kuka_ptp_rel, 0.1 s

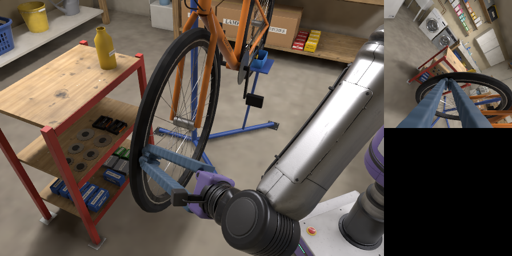R joints -16 61 73 111 -73 -103, 951 -115 1009, 22 -87 -45, -49 -50 72, 0. Torso joints 197. Camera 1028 416 1581, -25 -70 -66, -94 34 0

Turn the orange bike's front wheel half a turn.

PTP_REL {A1 -0.19, A2 2.10, A3 -1.38, A4 -0.11, A5 0.13, A6 0.77}
GRIP(0.4)
